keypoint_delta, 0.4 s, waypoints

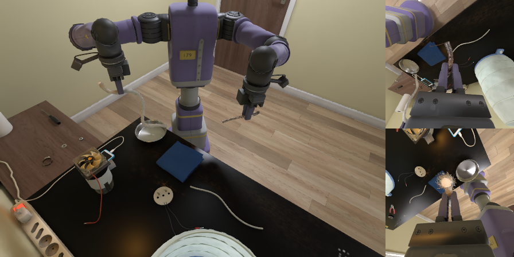R -221 389 546, -1 100 0, -36 0 93, 5. L 180 412 466, 0 100 0, 24 0 -97, 8. Camera 758, 2 72 70, 100 -3 0

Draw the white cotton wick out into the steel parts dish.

R500490500498500506502500497 L500490500498499507502499492
